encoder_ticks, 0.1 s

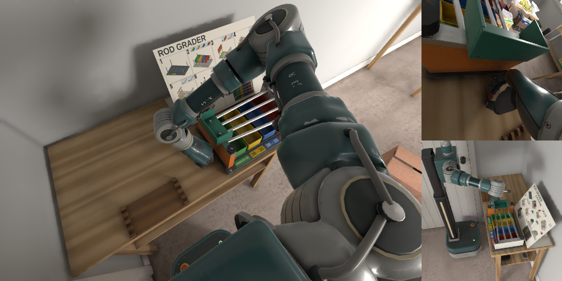R joints 90 35 -126 110 -92 80 24, 385 -158 17, 12 14 -98, -63 -76 -18, 17, tips 15 31 124, 23 64 125, 7 63 125, -10 40 66, -22 39 60. Torso joints 701. Base. Head -32 59. Camera 111 -40 627, 44 -27 -85, -53 -85 0
3074,2449,610,3304,1004,2962,2326,17,15,31,124,23,64,125,7,63,125,-10,40,66,-22,39,60,701,0,0,2048,1684,2714

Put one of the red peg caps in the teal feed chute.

3073,2449,610,3304,1004,2961,2326,10,15,35,124,23,60,125,7,58,125,-10,40,65,-21,39,60,701,0,0,2048,1684,2714
